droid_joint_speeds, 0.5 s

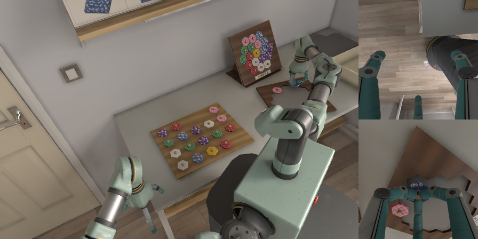R joints 84 91 -87 45 -122 107 -40, 238 -805 842, 0 0 -100, -76 65 0, 8, tips 0 -12 131, 10 6 132, -10 6 132. L joints 97 56 -75 127 -122 130 -64, 375 251 959, 0 0 -100, 0 -100 0, 142, tips 0 82 147, 71 -41 147, -71 -41 147. Torso joints 264. Base. Camera -57 435 1781, 51 -50 -70, -78 -61 -14

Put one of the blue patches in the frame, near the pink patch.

[0.00, 0.00, 0.00, -0.01, 0.00, 0.00, 0.00, 1.00, 0.000, 0.000, 0.000, 0.000, 0.000, 0.000, 0.000, 0.000, 0.000, 0.00, 0.00, 0.00, 0.00, 0.00, 0.00, 0.00, 0.00, 0.000, 0.000, 0.000, 0.000, 0.000, 0.000, 0.000, 0.000, 0.000, 0.000, 0.000, 0.000, 0.000]
